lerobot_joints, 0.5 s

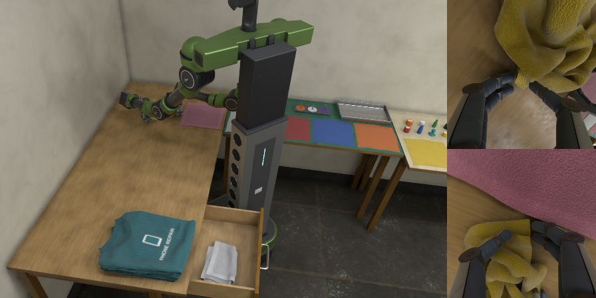R joints -34 25 67 -36 -62 -124, 610 61 778, 8 -2 -100, -97 22 -9, 33, tips 0 -25 145, 12 25 146, -12 25 146. L joints 16 34 47 58 -102 73, 624 228 784, -2 -37 -93, -5 -93 37, 24, tips 0 21 145, 12 -20 146, -12 -20 146. Torso joints 608. Base. Camera -1107 917 2113, 61 -44 -65, -55 -83 5
{"right_j1.pos": -34.3, "right_j2.pos": 24.6, "right_j3.pos": 67.0, "right_j4.pos": -35.8, "right_j5.pos": -62.5, "right_j6.pos": -124.3, "right_grip.pos": 26, "right_thumb_x.pos": 0.0, "right_thumb_y.pos": -25.2, "right_thumb_z.pos": 145.1, "right_index_x.pos": 11.5, "right_index_y.pos": 24.9, "right_index_z.pos": 146.2, "right_middle_x.pos": -11.5, "right_middle_y.pos": 24.8, "right_middle_z.pos": 146.1, "left_j1.pos": 15.7, "left_j2.pos": 33.6, "left_j3.pos": 47.4, "left_j4.pos": 58.3, "left_j5.pos": -101.5, "left_j6.pos": 72.9, "left_grip.pos": 19, "left_thumb_x.pos": 0.0, "left_thumb_y.pos": 21.0, "left_thumb_z.pos": 144.5, "left_index_x.pos": 11.5, "left_index_y.pos": -19.8, "left_index_z.pos": 145.8, "left_middle_x.pos": -11.5, "left_middle_y.pos": -19.6, "left_middle_z.pos": 146.2, "t1.pos": 607.7, "forward.pos": 0.0, "left.pos": 0.0, "turn_left.pos": 0.0}

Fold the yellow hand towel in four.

{"right_j1.pos": -34.0, "right_j2.pos": 24.9, "right_j3.pos": 65.7, "right_j4.pos": -36.6, "right_j5.pos": -61.0, "right_j6.pos": -123.6, "right_grip.pos": 0, "right_thumb_x.pos": 0.0, "right_thumb_y.pos": 1.4, "right_thumb_z.pos": 136.0, "right_index_x.pos": 11.5, "right_index_y.pos": 3.0, "right_index_z.pos": 139.7, "right_middle_x.pos": -11.5, "right_middle_y.pos": 2.3, "right_middle_z.pos": 139.9, "left_j1.pos": 16.0, "left_j2.pos": 33.9, "left_j3.pos": 46.6, "left_j4.pos": 59.1, "left_j5.pos": -101.7, "left_j6.pos": 72.3, "left_grip.pos": 1, "left_thumb_x.pos": 0.0, "left_thumb_y.pos": 6.2, "left_thumb_z.pos": 139.9, "left_index_x.pos": 11.5, "left_index_y.pos": -7.6, "left_index_z.pos": 142.7, "left_middle_x.pos": -11.5, "left_middle_y.pos": -7.1, "left_middle_z.pos": 142.6, "t1.pos": 607.6, "forward.pos": 0.0, "left.pos": 0.0, "turn_left.pos": 0.0}
